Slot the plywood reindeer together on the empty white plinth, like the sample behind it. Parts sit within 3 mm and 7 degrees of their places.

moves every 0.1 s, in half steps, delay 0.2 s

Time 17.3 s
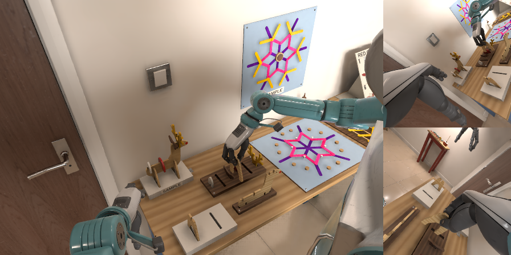C537 R523668419499600499412499453001t515539624i520554625m504555625e612631426 L459637348498597526506526404096t515512623i521394624m504394625e473591242

R446512408
R448520410
R455532425
R468542444
R480546465500500502500
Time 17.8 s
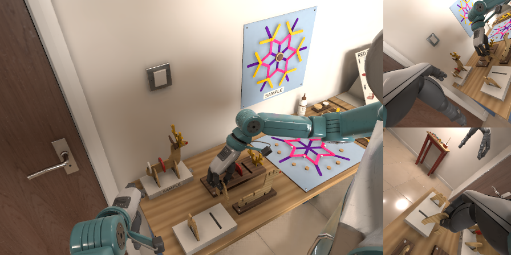C537 R509672395499600499412498453001t515539624i520554625m504555625e598638417 L459637348498597526506526404096t515512623i521394624m504394625e473591242

R491540483
R498526496
R500512500
hold
hold
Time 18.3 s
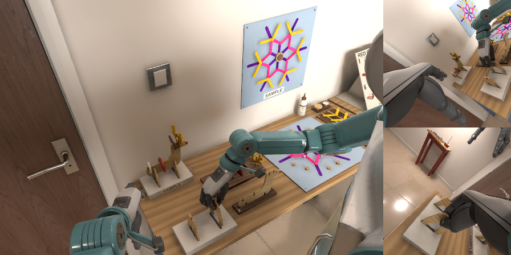C537 R505681389498600499412498453001t515539624i520554625m504555625e597641413 L459637348498597526506526404096t515512623i521394624m504394625e473591242

hold
R502498498500502506500
R502496498501504510500
R502500498501504508500
R500506500
